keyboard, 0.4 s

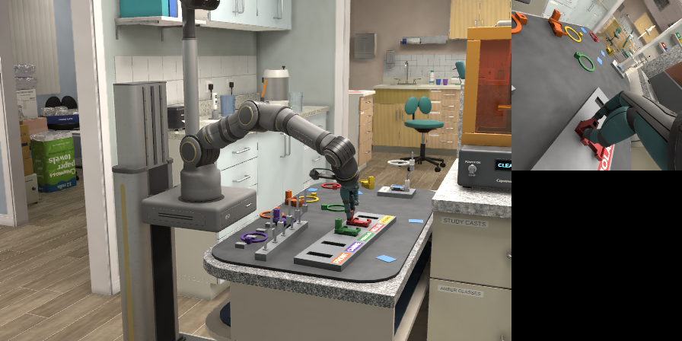R 258 424 1524, 5 100 -3, 47 0 89, 6, tips 13 26 104, 13 53 105, 6 37 53. Base. Camera 481, 0 19 98, 100 1 0

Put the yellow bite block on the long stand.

> z8 thumb 0 -6 0 index 0 5 0 middle 0 -1 6
